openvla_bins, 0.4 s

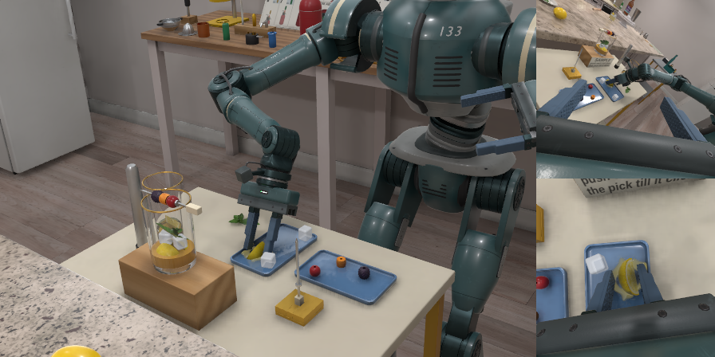R -19 133 1265, -21 98 0, -86 -18 48, 34. L 354 -93 1096, -96 19 19, -1 -74 67, 110. Base. Camera 695, -6 -90 -44

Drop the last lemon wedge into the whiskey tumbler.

129 137 133 128 128 128 80 128 128 128 128 128 128 255 128 128 128
